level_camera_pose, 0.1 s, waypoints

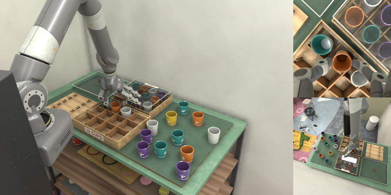R -195 744 1167, 0 99 14, 100 -1 3, 47, tips 0 -37 176, 30 127 155, 0 34 178, -30 126 155. Base. Camera 835, -2 52 85, 100 5 0
R451686542500599514600499503047t500500500i500500500m500500500r500500500 B500500500

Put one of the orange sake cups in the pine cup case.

R451687542500599514600499503033t500507498i500501499m500490497
